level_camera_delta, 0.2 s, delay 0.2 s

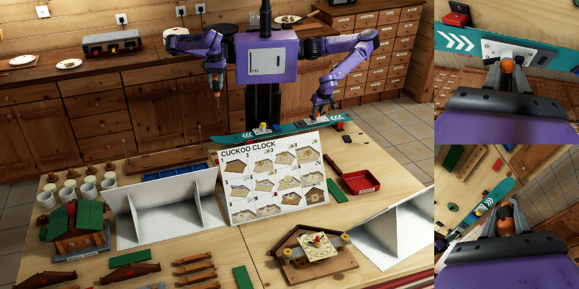R -51 721 1519, 0 100 0, -96 0 29, 32. L 456 962 1644, -9 94 33, -97 0 -25, 28. Base. Camera 1078, -4 57 82, 100 6 0

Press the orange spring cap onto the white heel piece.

R500500500500500500468 L498501500500500500472
